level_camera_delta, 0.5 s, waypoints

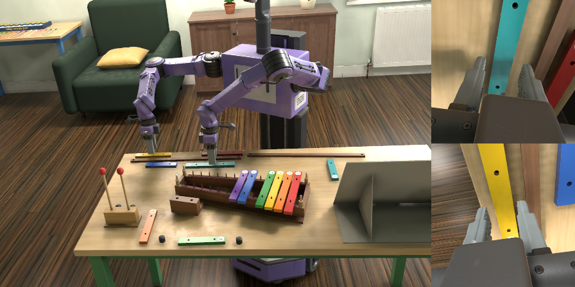R -347 874 1599, 0 100 0, -8 0 -100, 35. L -82 874 1483, 0 100 0, 8 0 100, 43. Base. Camera 913, -4 48 88, 100 8 0

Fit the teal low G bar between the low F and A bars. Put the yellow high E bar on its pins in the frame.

R500520500500500500479 L499520500500500500468 B500500500
